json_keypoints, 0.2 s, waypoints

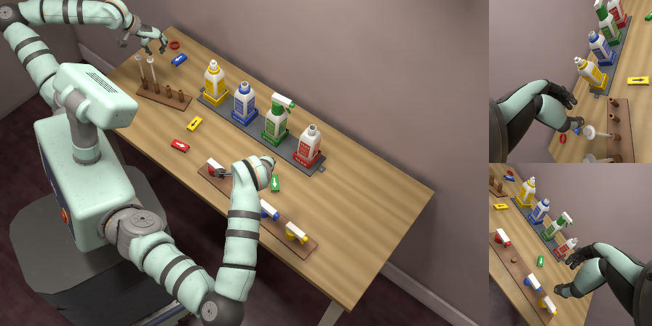R 428 -257 307, 0 0 -100, 87 50 0, 40, tips 12 13 105, 20 65 106, 6 66 105. L 409 371 225, 1 -1 -100, -98 19 -1, 24, tips 13 -21 104, 20 -57 105, 5 -58 105. Base. Camera 75 -755 1385, 27 45 -85, 86 -51 0
{"right": {"points": [428.4, -257.4, 427.1, 401.9, -272.5, 307.2, 454.2, -242.3, 307.1], "thumb": [12.4, 12.6, 104.8], "index": [20.5, 65.4, 105.5], "middle": [5.7, 65.8, 105.5]}, "left": {"points": [408.2, 371.3, 345.0, 387.9, 374.8, 224.8, 430.8, 366.3, 225.2], "thumb": [12.7, -21.1, 104.4], "index": [20.4, -57.3, 104.9], "middle": [5.4, -57.5, 105.3]}, "base": [0.0, 0.0, 0.000]}

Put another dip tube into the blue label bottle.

{"right": {"points": [428.8, -257.3, 427.0, 402.3, -272.5, 307.1, 454.7, -242.2, 307.0], "thumb": [12.5, 12.4, 104.8], "index": [20.4, 65.4, 105.5], "middle": [5.7, 65.9, 105.5]}, "left": {"points": [391.0, 385.8, 334.6, 369.5, 391.3, 214.7, 412.0, 380.1, 214.6], "thumb": [13.0, -21.0, 104.4], "index": [20.4, -57.4, 104.8], "middle": [5.5, -57.4, 105.3]}}
